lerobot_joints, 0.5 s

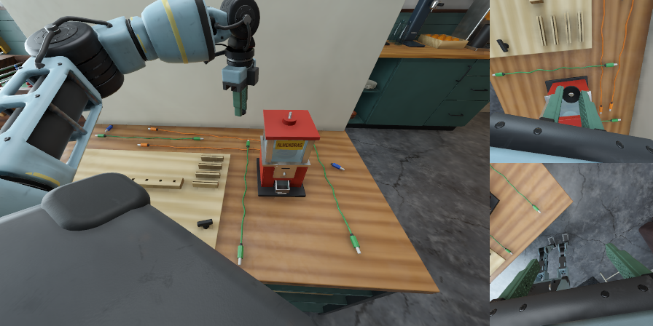R joints 147 55 -87 107 -57 114 -120, 379 -281 405, -1 0 -100, 0 -100 0, 110. L joints 130 45 -98 81 -77 98 -43, 554 308 264, -1 -1 -100, 98 18 -1, 27. Torso joints 454. Base. Head 32 45. Camera 154 43 522, 60 37 -71, 53 -85 0
{"right_j1.pos": 147.4, "right_j2.pos": 54.5, "right_j3.pos": -86.6, "right_j4.pos": 106.7, "right_j5.pos": -57.2, "right_j6.pos": 114.3, "right_j7.pos": -120.0, "right_grip.pos": 100, "left_j1.pos": 130.5, "left_j2.pos": 44.5, "left_j3.pos": -98.4, "left_j4.pos": 80.7, "left_j5.pos": -76.6, "left_j6.pos": 97.7, "left_j7.pos": -43.3, "left_grip.pos": 24, "t1.pos": 454.1, "forward.pos": 0.0, "left.pos": 0.0, "turn_left.pos": 0.0, "pan.pos": 32.1, "tilt.pos": 45.2}

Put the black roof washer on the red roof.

{"right_j1.pos": 147.7, "right_j2.pos": 54.4, "right_j3.pos": -86.4, "right_j4.pos": 106.6, "right_j5.pos": -57.1, "right_j6.pos": 114.4, "right_j7.pos": -119.9, "right_grip.pos": 100, "left_j1.pos": 132.1, "left_j2.pos": 22.8, "left_j3.pos": -97.7, "left_j4.pos": 59.8, "left_j5.pos": -73.0, "left_j6.pos": 100.4, "left_j7.pos": -41.6, "left_grip.pos": 0, "t1.pos": 453.0, "forward.pos": 0.1, "left.pos": 0.0, "turn_left.pos": 0.0, "pan.pos": 32.1, "tilt.pos": 45.2}
